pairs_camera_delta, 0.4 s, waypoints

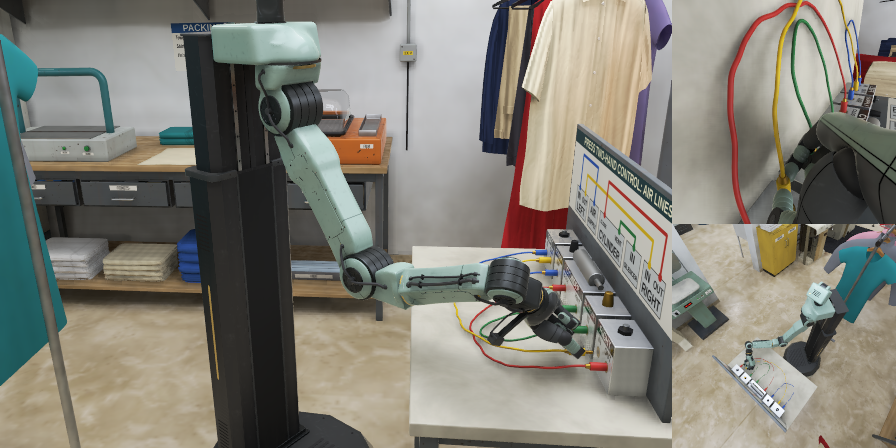R 485 256 1231, 77 64 -3, 10 -7 99, 3, tips 22 40 128, 24 70 130, 8 54 76, -13 51 67. Base. Camera 707, -2 -94 -34

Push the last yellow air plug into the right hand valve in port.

position x=+10 y=+0 z=-1 rotation rx=+0.1 ry=-0.6 rz=+0.6 grip=-3 thumb thumb_x=+1 thumb_y=+9 thumb_z=-3 index index_x=+2 index_y=-9 index_z=-4 middle middle_x=+0 middle_y=+0 middle_z=+1 ring ring_x=+0 ring_y=-1 ring_z=+0 | base forward=+0 left=+0 turn_left=+0.0
